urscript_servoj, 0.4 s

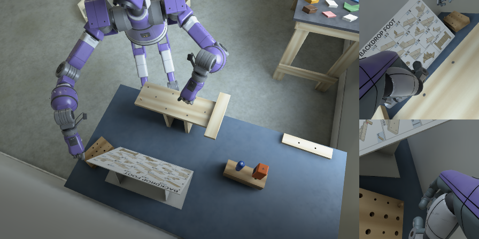R joints 91 48 -42 70 51 -65 -9, 676 -397 114, 7 -26 -96, 97 25 0, 7, tips 17 31 107, 18 63 108, 7 43 74, -10 40 66. L joints 94 33 -24 96 -111 102 171, 567 169 252, 0 2 -100, -66 75 1, 0, tips 41 -82 87, 21 -43 64, 5 -40 64, -10 -37 59. Torso joints 346. Base. Camera 1086 115 1194, -42 0 -91, 16 98 -8
servoj([1.5817, 0.8341, -0.7278, 1.2242, 0.8952, -1.1423, -0.1508]) # right
rq_move(235) # right
set_thumb([0.017, 0.031, 0.107]) # right
set_index([0.018, 0.063, 0.108]) # right
set_middle([0.007, 0.043, 0.074]) # right
set_ring([-0.010, 0.040, 0.066]) # right
servoj([1.6392, 0.5817, -0.4225, 1.6720, -1.9334, 1.7715, 2.9772]) # left
rq_move(255) # left
set_thumb([0.041, -0.082, 0.087]) # left
set_index([0.021, -0.043, 0.064]) # left
set_middle([0.005, -0.040, 0.064]) # left
set_ring([-0.010, -0.037, 0.059]) # left
set_torso([0.346])
set_base([0.000, 0.000, 0.0000])

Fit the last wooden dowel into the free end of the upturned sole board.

servoj([1.6322, 0.6581, -0.7665, 0.9551, 0.7535, -1.0526, -0.0773]) # right
rq_move(236) # right
set_middle([0.006, 0.043, 0.074]) # right
set_ring([-0.010, 0.040, 0.067]) # right
servoj([1.6390, 0.5816, -0.4221, 1.6728, -1.9327, 1.7719, 2.9781]) # left
set_thumb([0.040, -0.084, 0.085]) # left
set_index([0.021, -0.042, 0.064]) # left
set_middle([0.005, -0.041, 0.064]) # left
set_base([0.000, 0.000, -0.0002])
